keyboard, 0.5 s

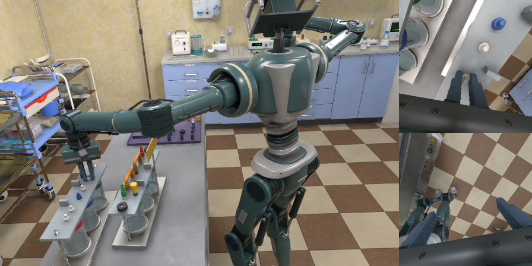R 408 392 1498, 0 100 0, 78 0 63, 110. L -408 571 818, 0 100 0, -97 0 -26, 14. Base. Camera 731, -3 46 89, 100 5 0

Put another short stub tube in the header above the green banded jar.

L> f1 z12
